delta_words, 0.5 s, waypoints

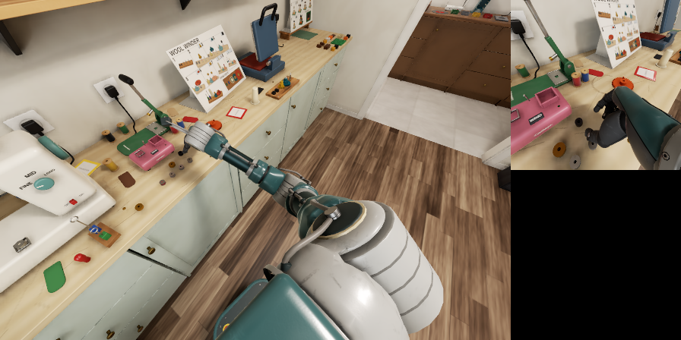R -275 518 512, -56 83 5, 8 0 100, 22, tips 15 21 124, 15 73 126, 6 44 74, -10 40 66, -21 39 59. Base. Camera 574, 0 80 60, 100 0 0

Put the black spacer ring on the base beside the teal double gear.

R left 35 down 36 away 4 close 1t500501500i500499500m500500500l500500500 B500500500
